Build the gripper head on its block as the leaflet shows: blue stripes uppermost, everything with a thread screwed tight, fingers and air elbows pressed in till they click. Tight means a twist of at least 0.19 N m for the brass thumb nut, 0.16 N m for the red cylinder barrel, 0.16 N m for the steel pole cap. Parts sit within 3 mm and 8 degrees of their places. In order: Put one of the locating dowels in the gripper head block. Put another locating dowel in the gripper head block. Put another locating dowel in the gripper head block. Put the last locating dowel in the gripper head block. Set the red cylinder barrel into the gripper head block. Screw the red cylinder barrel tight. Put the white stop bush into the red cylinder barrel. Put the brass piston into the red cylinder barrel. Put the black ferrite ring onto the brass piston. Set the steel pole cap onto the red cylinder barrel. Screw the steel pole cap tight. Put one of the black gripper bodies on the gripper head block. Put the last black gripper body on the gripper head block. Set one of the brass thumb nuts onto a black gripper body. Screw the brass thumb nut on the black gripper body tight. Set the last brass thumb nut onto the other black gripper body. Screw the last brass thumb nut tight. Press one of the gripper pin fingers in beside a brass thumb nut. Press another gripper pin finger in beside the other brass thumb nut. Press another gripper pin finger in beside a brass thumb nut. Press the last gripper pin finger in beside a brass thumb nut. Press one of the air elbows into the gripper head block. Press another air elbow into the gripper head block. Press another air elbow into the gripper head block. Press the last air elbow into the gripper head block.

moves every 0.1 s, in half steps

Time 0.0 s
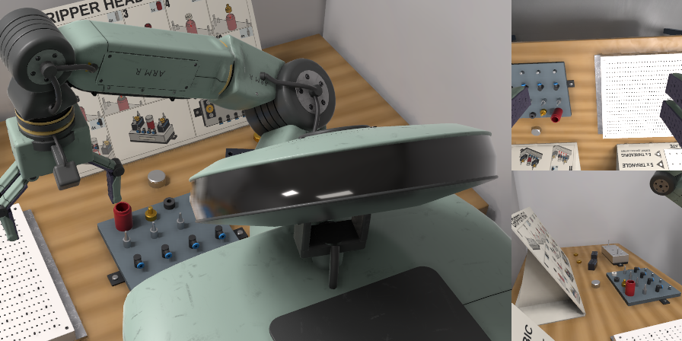C543 R446694438500600500409500458120e516676475

hold
B500498500
B501493501
B502485503
B502478504
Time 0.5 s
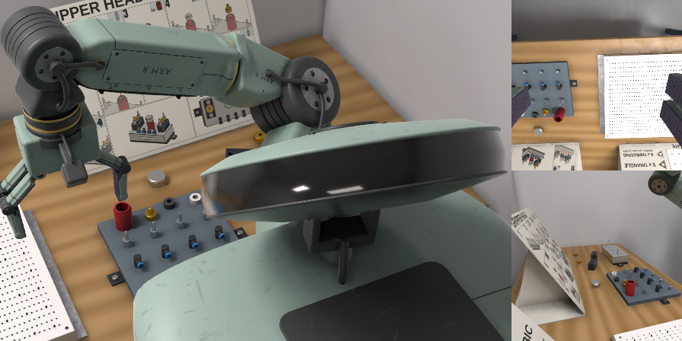C543 R449694440500600500410500457120e518676477

B502472504
B503467505
B504463506
B504461507
B504461507
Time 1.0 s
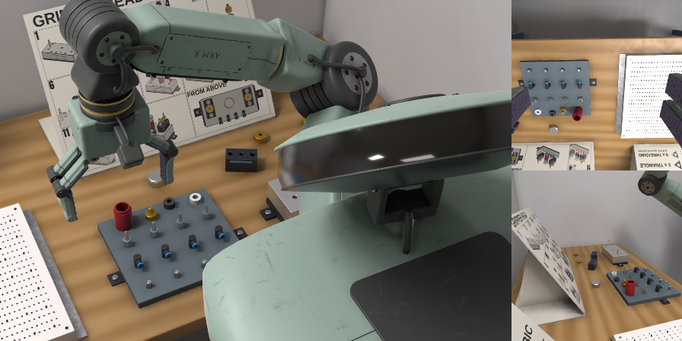C543 R464694448500600500411500455120e531676485

B504461507
B504463506
B504465506
B503470505
B502476504
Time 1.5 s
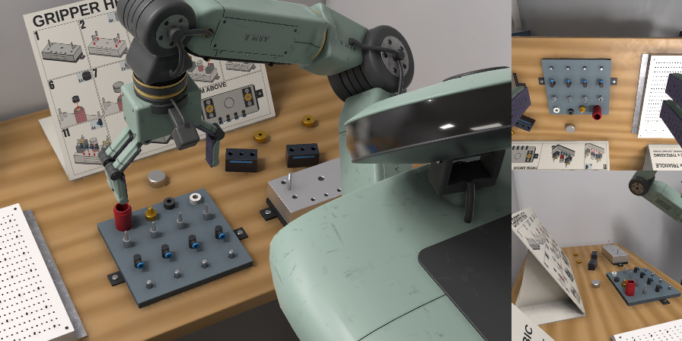C543 R478694456500600500412500453120e545676495

B501483503
B501490502
hold
hold
hold
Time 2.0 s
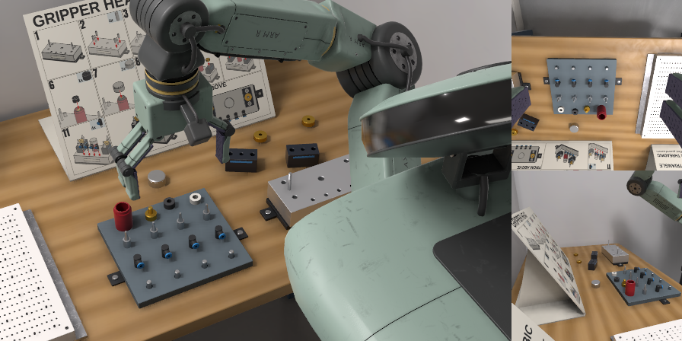C543 R480694457500600500412500453120e548676498

hold
hold
R505516509500498500500
R512534519500496500460
R520556536500496500460e536542522
R525574547500496500460e564538516
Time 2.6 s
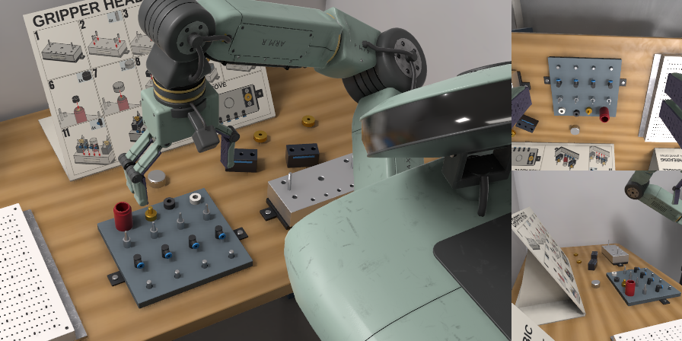C543 R483701462500600500413500451117e552682501

R528582550500496500460e581526504
R531582551500496500460e580526500
R531584553500496500460e571542505
R529586554500494500460e570532497
R529586554500494500460e566536496
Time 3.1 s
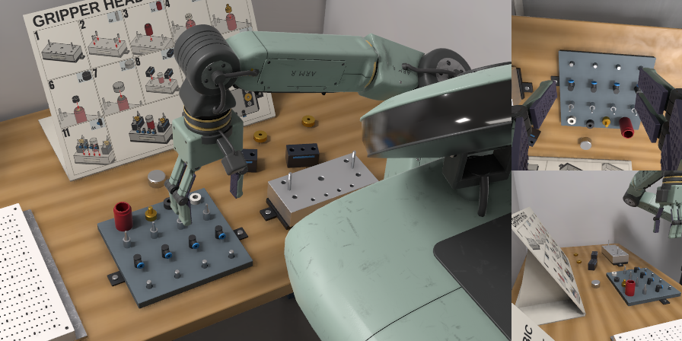C543 R490724476500600500415500447074e572691502

R530586549500496500460e562530491
R526588544501496502460e557528488
R523588539503496501463e546532492
R514578525
R507566510500500500500
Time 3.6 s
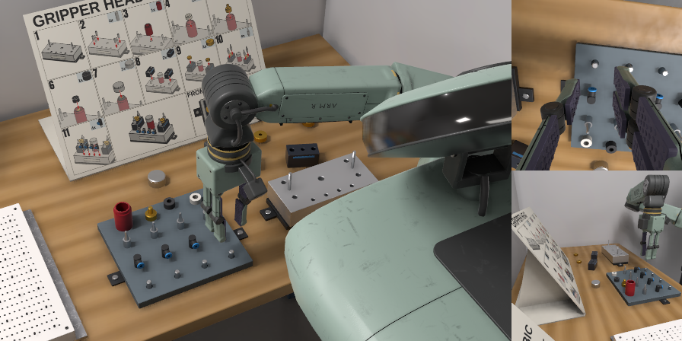C543 R497747487500600500417500444029e585700500

R503546501
R500528500
R500514500
hold
hold
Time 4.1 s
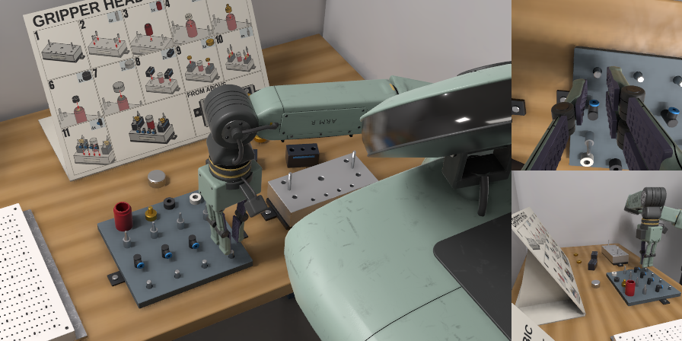C543 R497755487500600500417500444019e586704501

hold
R500514500
R499526498
R499528498
R499522498
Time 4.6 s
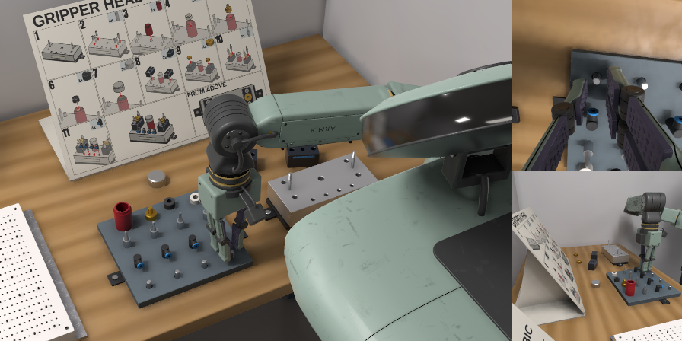C543 R497759487500600500417500444019e586706502

R500512500
hold
R500500500
R500500500500500500481
hold
hold
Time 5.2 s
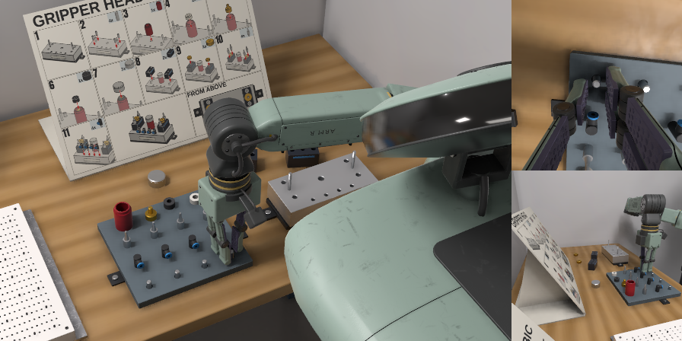C543 R497760487500600500417500444015e586707502

hold
hold
hold
hold
hold
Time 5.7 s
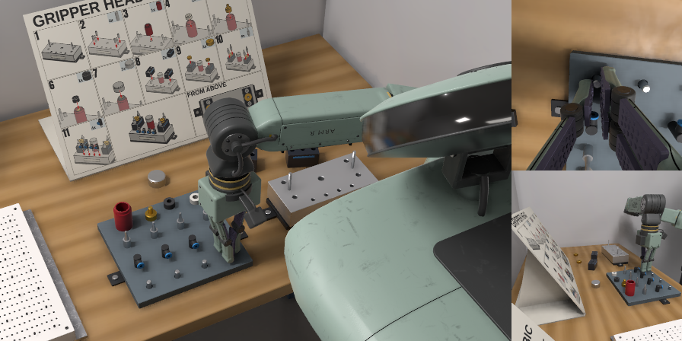C543 R497760487500600500417500444007e586707502

hold
hold
R500480500
R503458501
R512434511500502500500
R525422526500504500500
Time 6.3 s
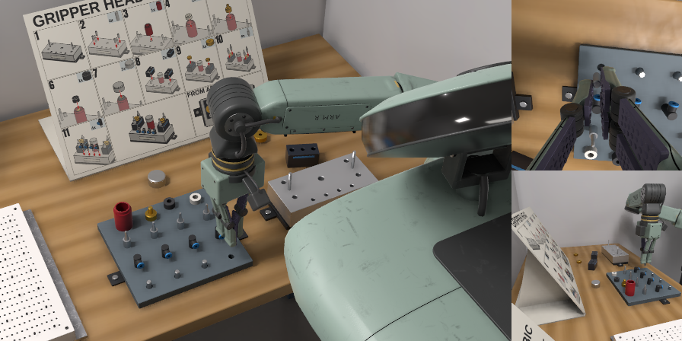C543 R498750488500600500416500445007e587703500

R545436544500512500500
R564452564499520498500e561468456
R573470571499524498500e565462446
R577476577500528500500e560476450
R577482577500530500500
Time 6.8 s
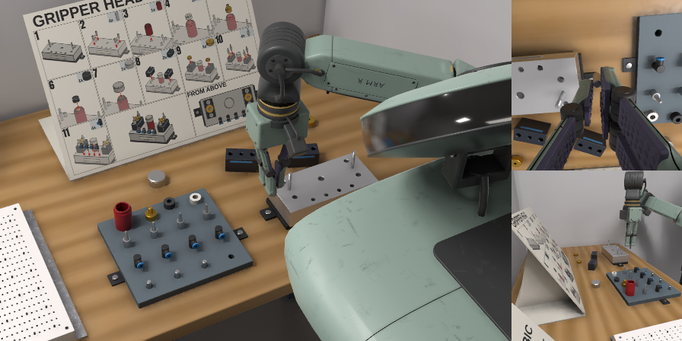C543 R516739506499600499407499464007e602696489

R576486575501530497500
R577486577501530497500
R577484577502530499500
R576486575502528499500
R574492575501526497500
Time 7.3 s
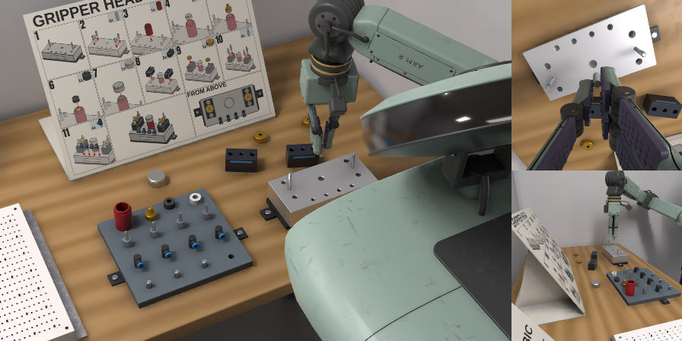C543 R537735527500600500400499490007e611697482

R571510572499522498500e511486482
R565528566502518499500e512480477
R540546542e512500486
R516558516
R501552502
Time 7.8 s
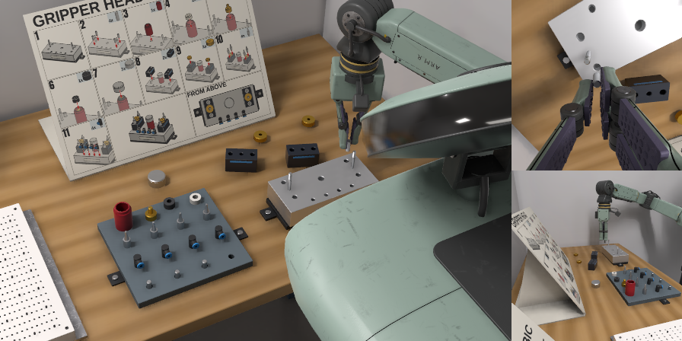C543 R548745538500600500400500501007e614698479

R497532499
R497514499
R500506500
hold
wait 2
R499500498
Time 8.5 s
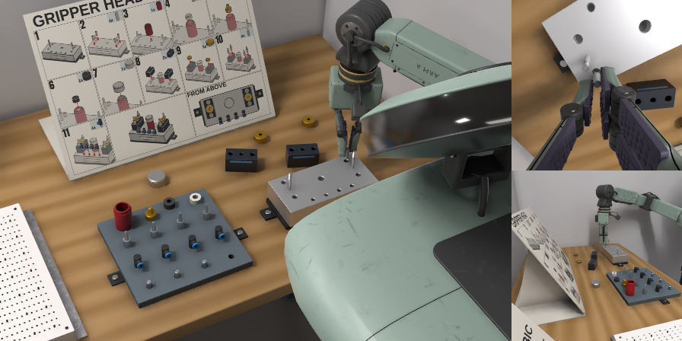C543 R548748538500600500400500500007e615700479

R501502497
R501506497500502500500
R500510500
R500512500
R500512500
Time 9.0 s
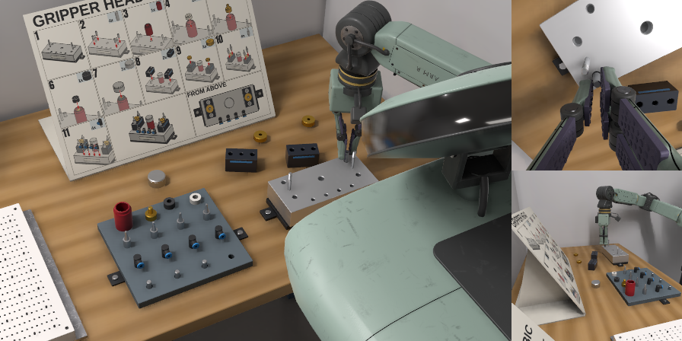C543 R548750538500600500400500501007e615701479

R500512500
R500510500500500500511
R500506500
hold
hold
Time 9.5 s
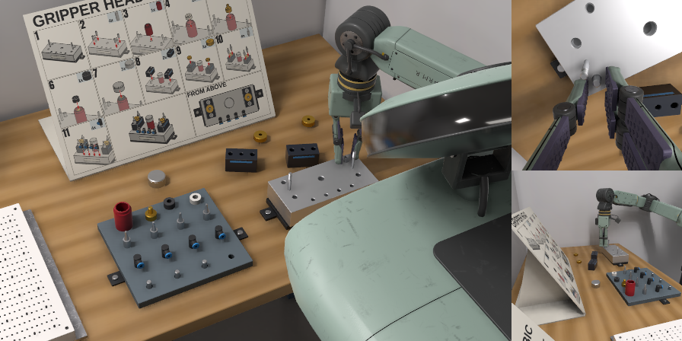C543 R548752538500600500400500501018e615702479

hold
hold
R500480500
R499456498
R493430492
R482418483500504500500
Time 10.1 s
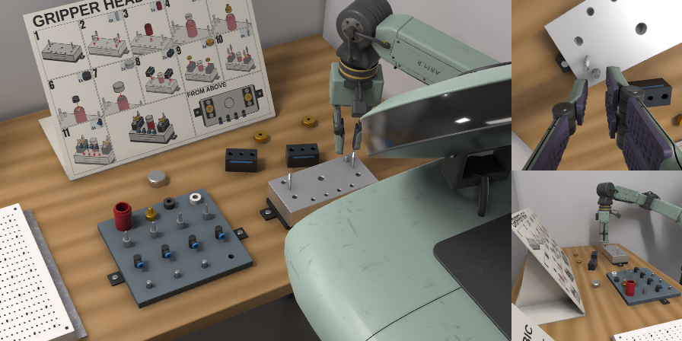C543 R547744537500600500400500501018e614698478

R465436467500520500500
R449468451498536501500
R440488443498548501500
R440498441500552500500
R440504441500556500500e484486509
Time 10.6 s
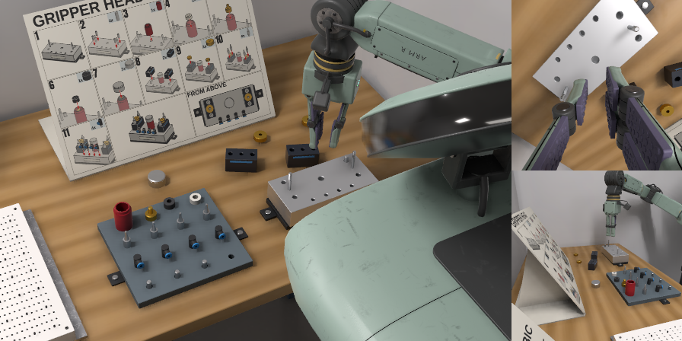C543 R534734525500600501406500534018e610687477

R440508441498560501500e482496516
R440510443498562501500e480504523
R442508443498562501500e477500522
R440508441499564503500e473504527
R443508445501564502500e470510532
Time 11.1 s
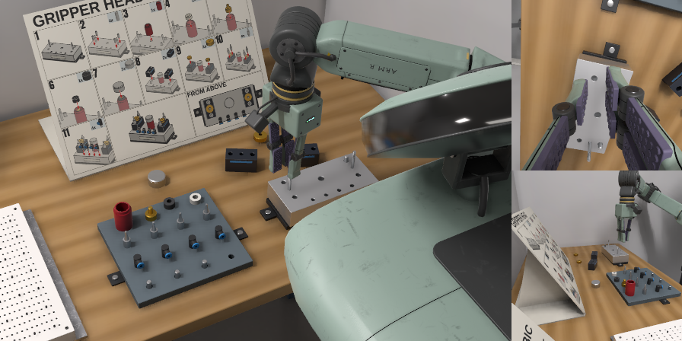C543 R518737508500600500440500580018e604687483

R442510443498564501500e465508534
R440510441498564501500e457508537
R440508441500562500500e453496531
R442508443501560502500e451498530
R442512441499558503500e447500531
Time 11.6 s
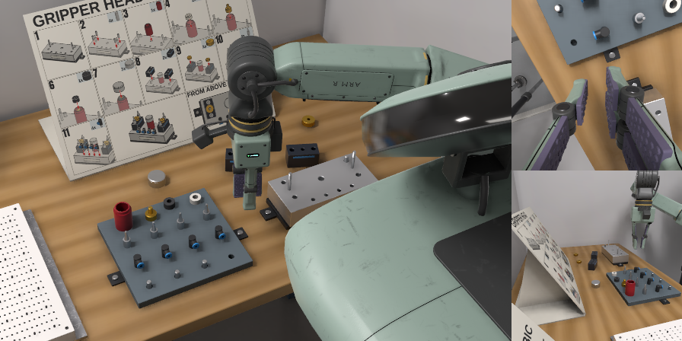C543 R503739493500600501494499600018e592687492

R443518445498554501500e442508535
R446526448498548501500e437524541
R449538451498542501500e440522536
R466554467501526502500e463518522
R484562484
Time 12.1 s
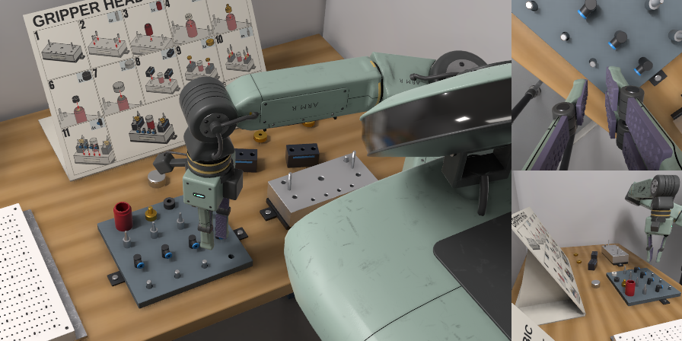C543 R489748480500600500533499595018e577691500

R497550497
R500532500
R500516500
hold
hold
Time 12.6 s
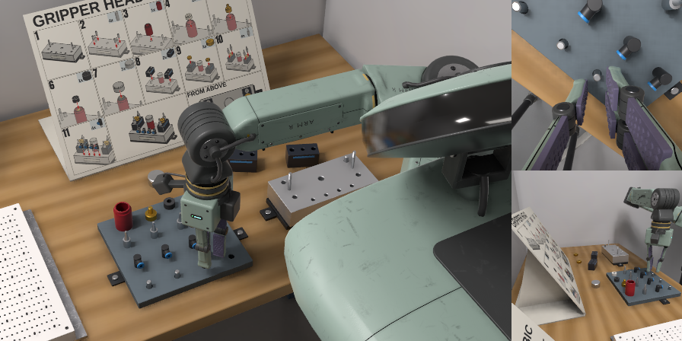C543 R489756479500600500533500594018e576694502

R501510502
R501520502
R500522500
R500516500
R500508500
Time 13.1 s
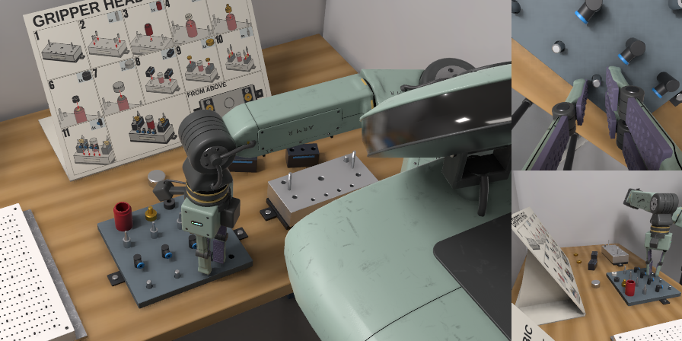C543 R489760479500600500533500594018e576695502

hold
hold
R500500500500500500482
hold
hold
hold
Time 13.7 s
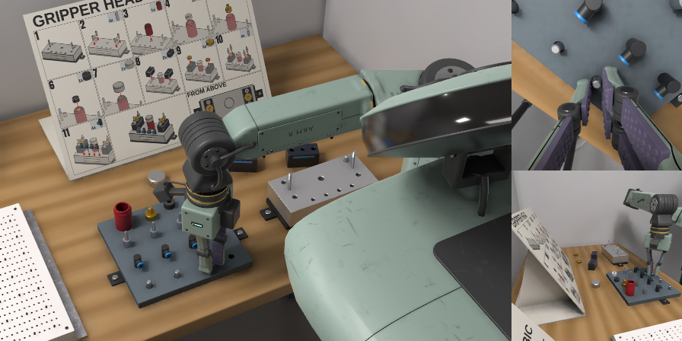C543 R489760479500600500533500594008e576696502

hold
hold
hold
hold
R500480500
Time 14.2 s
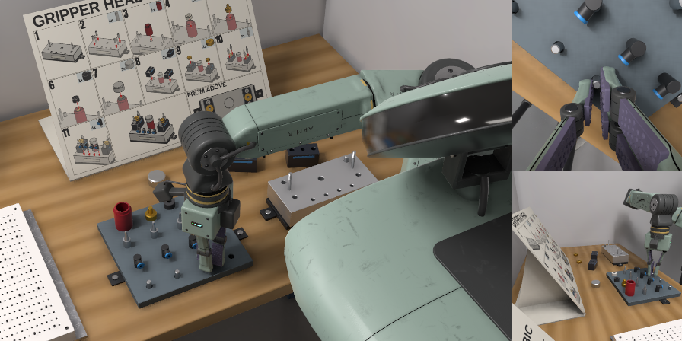C543 R489760479500600500533500594007e576696502

R503458503500502500500
R521438514499506498500
R541432531499514498500
R565444547498524501500
R581464556498532501500
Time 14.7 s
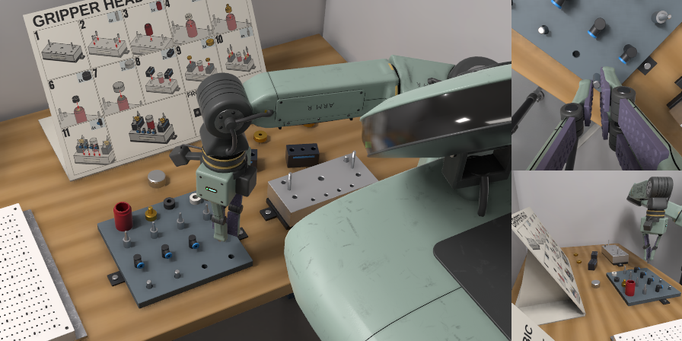C543 R497746485500600500542500591007e586691497

R589478564499540498500
R591484564501544497500
R591484564501546497500
R592484565499546498500
R590486566500546500500
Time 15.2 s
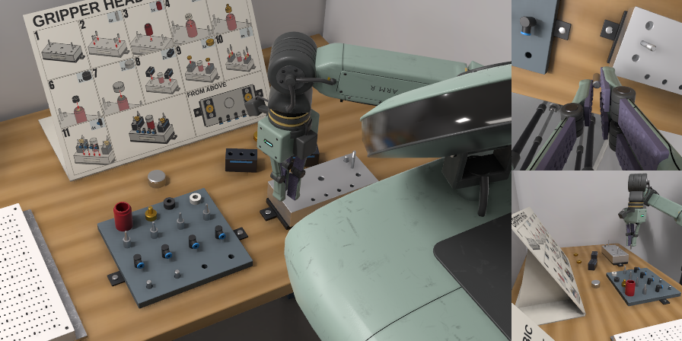C543 R521741502500600500574501567007e608692482

R589488564502546499500
R589486562501544497500e539504458
R589488562499540498500
R589498562499538498500
R581510558502534499500
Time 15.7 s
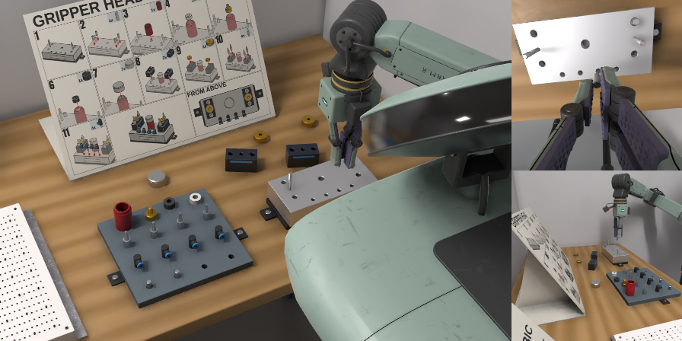C543 R545738520499600499595501533006e619693471

R557532541502522499500
R530552522
R509550510501502497500
R501534502
R497516499
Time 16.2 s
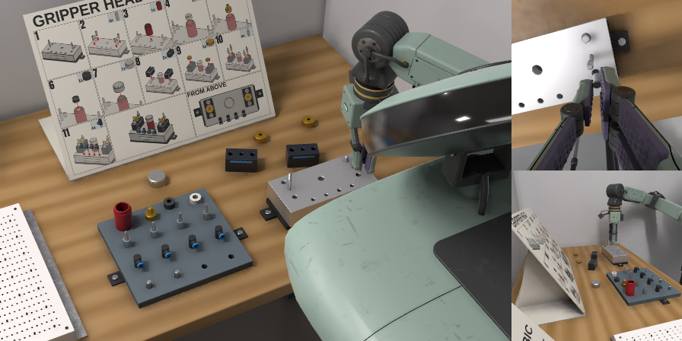C543 R553748526500600500597500523006e622698469

hold
R500500500
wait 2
R500502500
R500504500
R500506500
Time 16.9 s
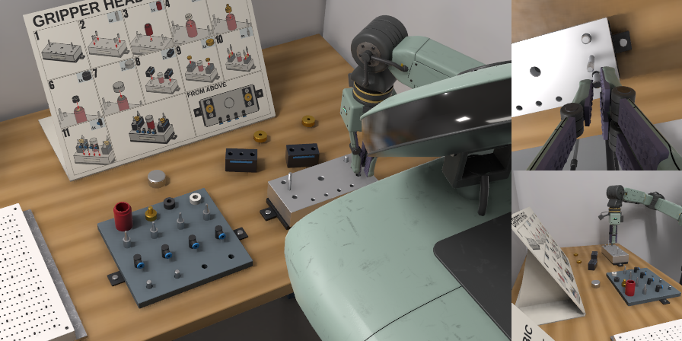C543 R553749526500600500597500523006e622699469

R500508500
R500512500
R500512500
R500512500
R500510500500500500511
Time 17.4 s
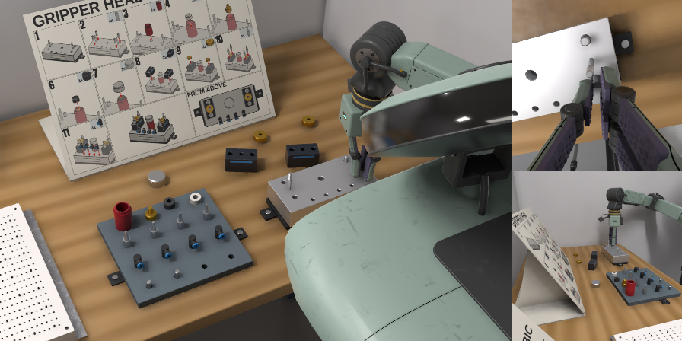C543 R553752526500600500597500523007e622700469

hold
hold
R500500500
hold
hold
R500480500
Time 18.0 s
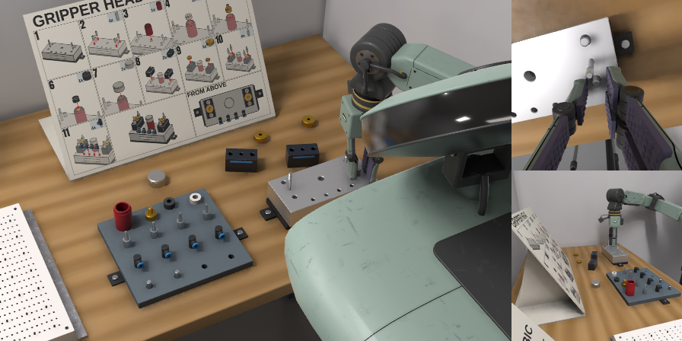C543 R553752525500600500597500523018e623700469

R497456499
R489430493
R476420484
R448442468
R422474451
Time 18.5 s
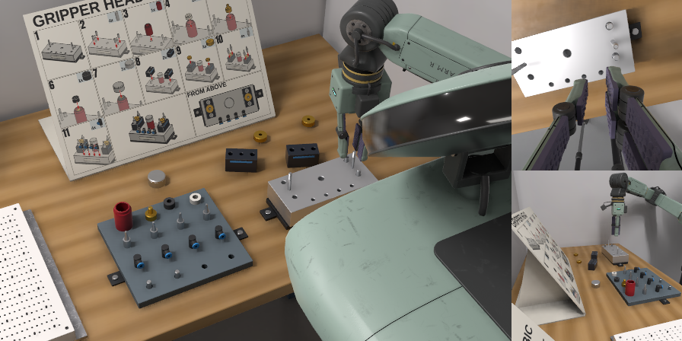C543 R545736520500600500597500523018e619691470

R409502443
R408514441
R410518440e460492540
R408520441e457514556
R407522443e448516560
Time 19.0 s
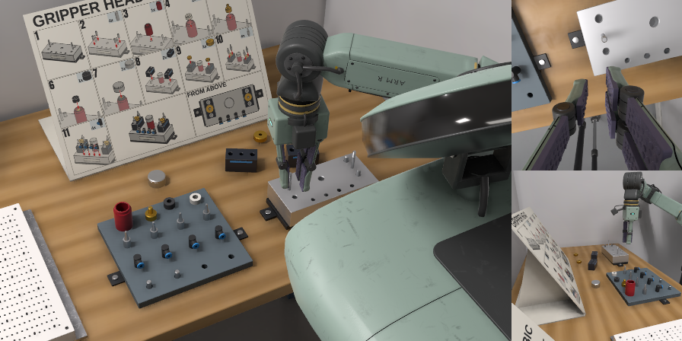C543 R520740504501600500597499523018e608688480

R409522443e440504557
R410522440e431514561
R411522442e422514560
R409522443e416502552
R408520441e405514553
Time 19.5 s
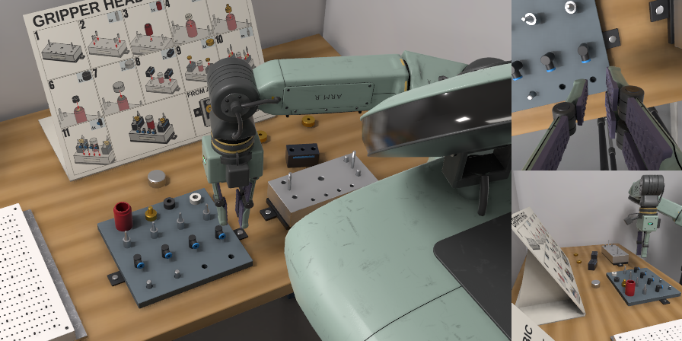C543 R495746488501600500597499523018e587690495

R408522441e400516548
R414524447e404504534
R429528455
R447532466
R471532482
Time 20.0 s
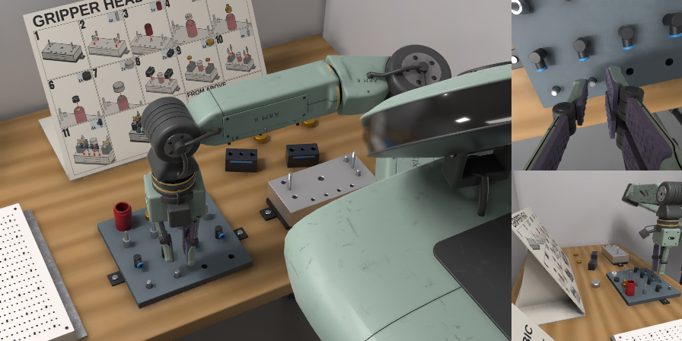C543 R476753476501600500597499523018e563691504

R492526494
R500516500
hold
hold
hold
R501510502
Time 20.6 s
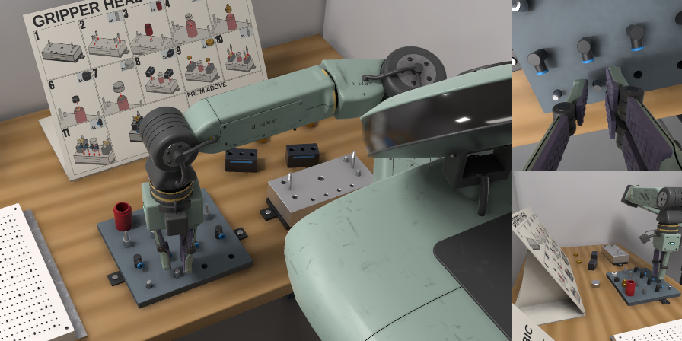C543 R476756476500600500597500523018e562692505

R501520502
R500522500
R500516500
R500508500
hold
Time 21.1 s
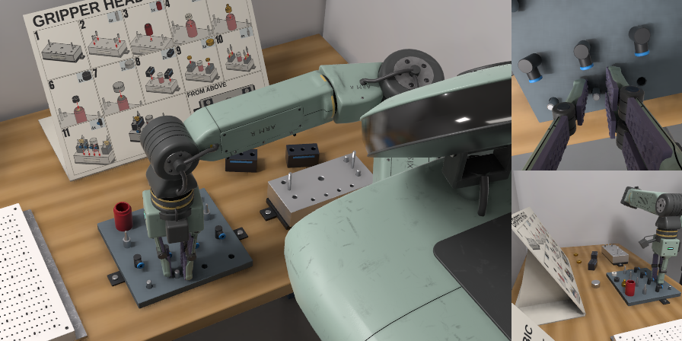C543 R476760476500600500597500523018e561694505

hold
R500500500500500500482
hold
hold
hold
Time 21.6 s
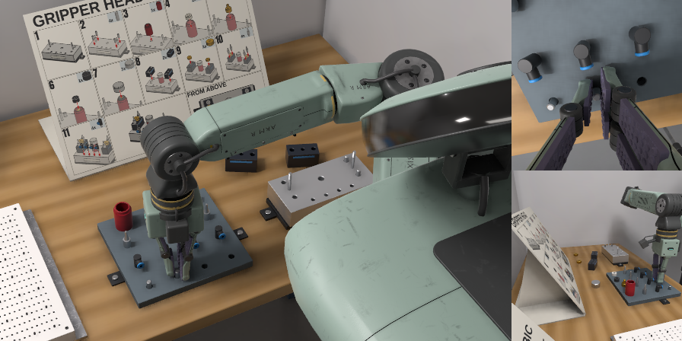C543 R476760476500600500597500523007e561694505

hold
hold
hold
hold
R500480500
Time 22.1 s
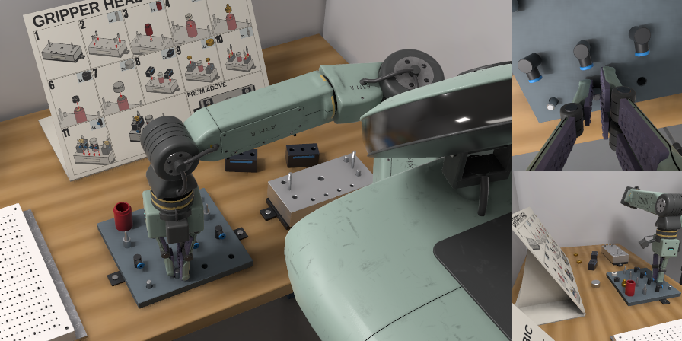C543 R476760476500600500597500523007e561694505

R503458501
R512434513500498500500
R525422528500494500500
R545434549500488500500e555500487
R561456567500480500500
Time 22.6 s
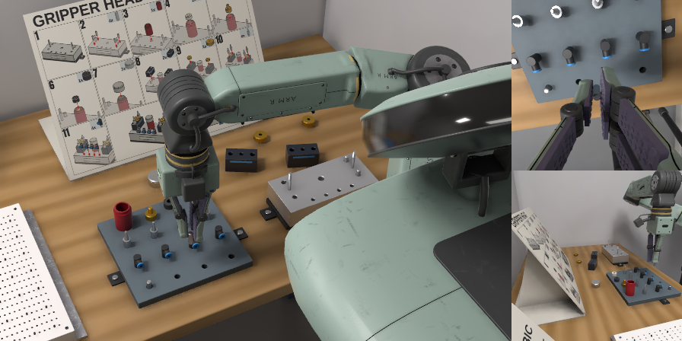C543 R483743483499600500596501529007e569690502

R570472576499476498500
R573478580499474498500
R573484578499472498500
R573486580502472499500e561512474
R574488582502472499500e559496467
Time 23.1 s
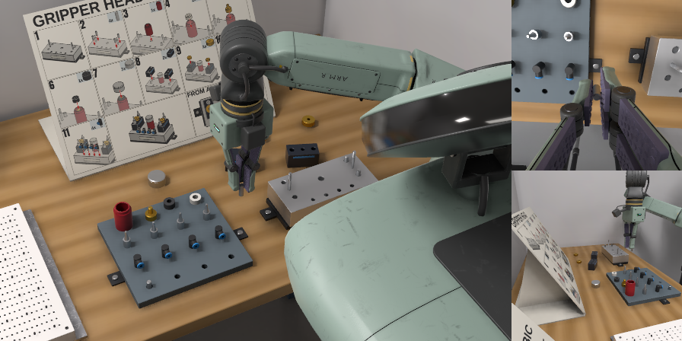C543 R502738505499600500585501552007e589697497

R574490582501472497500e553496469
R573500580501474497500e547492469
R566516571502478499500e542500472
R544538547e529520487
R522554523
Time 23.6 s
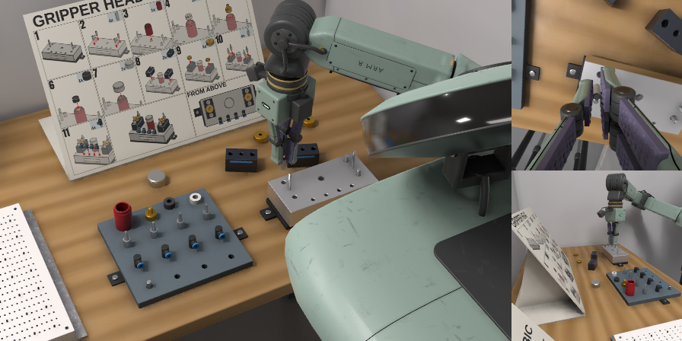C543 R518742522500600500575500567007e601698491

R504550507
R500532500
R499516498
hold
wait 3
R498502501
